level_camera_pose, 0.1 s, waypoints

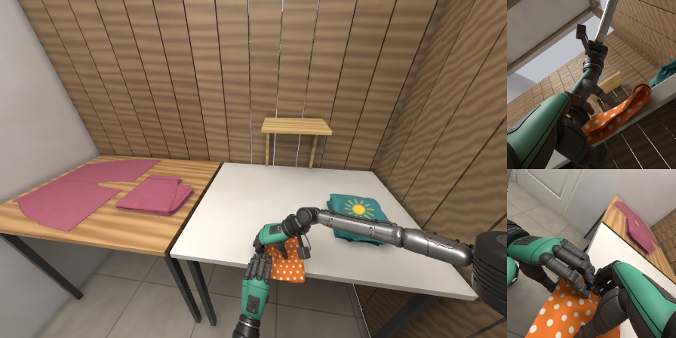R 44 555 346, -3 100 0, -98 -3 18, 66, tips 10 -12 122, 20 70 126, 4 68 125, -13 69 121, -27 72 110. L 39 575 312, 28 29 92, -9 96 -28, 60, tips 15 -9 124, 21 -84 125, 4 -84 125, -12 -85 121, -28 -86 109. Base. Camera 1370, -1 52 86, 100 1 0
R511639336497600500402497518066t500500500i500500500m500500500r500500500l500500500 L510644328528529592491596472060t500500500i500500500m500500500r500500500l500500500 B500500500

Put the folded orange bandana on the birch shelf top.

R512640336499600500402499518065t500501501i500499500r500501500 L509643328528530591491595472045t500491500i500507500m500507500r499506500l500506500
